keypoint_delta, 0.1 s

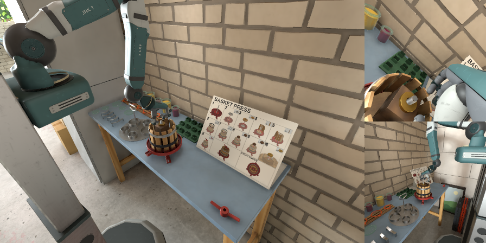R -134 516 796, 5 100 0, 75 -3 66, 28, tips 15 17 107, 16 77 108, 6 43 75. Base. Camera 1535, -4 55 84, 100 7 0

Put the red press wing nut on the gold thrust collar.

R525508458518499492514497483t500500499i500500500m500500500 B500500500
